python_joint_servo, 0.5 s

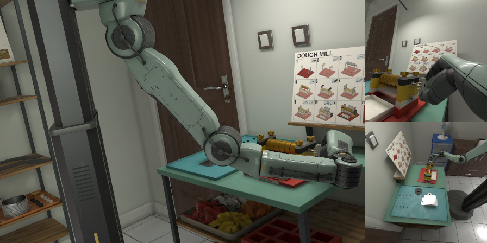R joints 25 27 51 92 -92 -71, 642 25 868, 4 87 -49, 61 37 70, 23, tips 18 27 148, 20 84 150, 8 54 76, -14 52 67. Torso joints 621. Base. Camera -1 -1158 1300, 16 97 -20, 97 -19 -16
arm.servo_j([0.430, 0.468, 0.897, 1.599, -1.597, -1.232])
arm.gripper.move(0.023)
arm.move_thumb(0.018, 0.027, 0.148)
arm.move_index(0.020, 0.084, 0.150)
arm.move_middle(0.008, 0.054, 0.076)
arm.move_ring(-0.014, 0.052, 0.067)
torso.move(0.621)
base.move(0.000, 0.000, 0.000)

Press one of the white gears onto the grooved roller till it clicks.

arm.servo_j([0.430, 0.452, 0.909, 1.601, -1.598, -1.235])
arm.gripper.move(0.007)
arm.move_thumb(0.020, 0.036, 0.147)
arm.move_index(0.021, 0.075, 0.148)
arm.move_middle(0.008, 0.053, 0.076)
